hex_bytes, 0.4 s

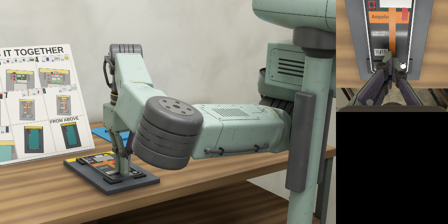R -87 439 1153, 0 100 0, 82 0 58, 0. Base. Camera 477, 1 26 97, 100 -3 0

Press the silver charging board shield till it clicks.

8018017B3800800800FFF800800800
